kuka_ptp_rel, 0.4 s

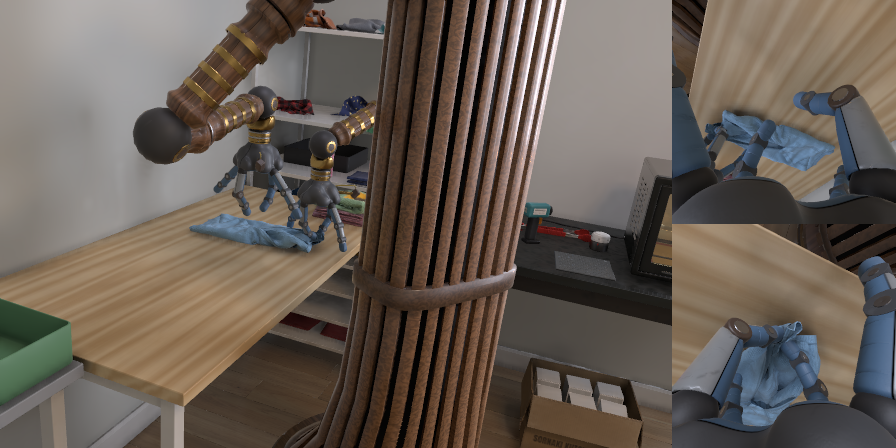R joints 28 62 -129 104 50 -65 -6, 436 -28 822, 0 0 -100, -20 98 0, 0, tips 0 -13 175, 119 0 176, -1 7 172, -119 0 176. L joints 87 45 -127 132 34 -99 -12, 382 208 949, 0 1 -100, -36 93 0, 42, tips 0 31 179, 146 0 157, 0 -30 179, -146 0 157. Torso joints 557. Base. Camera -981 888 1427, 78 -54 -32, -54 -83 9

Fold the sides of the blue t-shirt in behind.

R: PTP_REL {A1 0.05, A2 0.00, A3 -0.05, A4 -0.05, A5 -0.01, A6 0.07, A7 -0.05}
R: GRIP(27.8)
R: SET_thumb({thumb_x 0.0, thumb_y -13.7, thumb_z 6.3})
R: SET_index({index_x 15.3, index_y 0.0, index_z -10.7})
R: SET_middle({middle_x 0.4, middle_y 20.5, middle_z 10.2})
R: SET_ring({ring_x -16.4, ring_y 0.0, ring_z -11.4})
L: GRIP(41.8)
